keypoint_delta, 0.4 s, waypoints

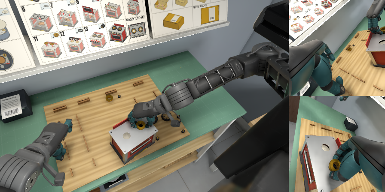R 43 653 364, -2 100 1, -99 -2 11, 31, tips 15 22 125, 24 68 126, 6 69 125, -10 41 60. L -199 587 256, 3 96 26, -11 26 -96, 32, tips 15 -14 108, 15 -79 109, 6 -43 74, -10 -40 66. Base. Camera 798, 7 79 61, 100 -9 0

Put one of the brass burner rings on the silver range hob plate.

R500507502486500498515500495t500504500i500498500m500498500r500500500 L500500500499501496500499504t500500500i500500500m500500499r500500500 B499500500
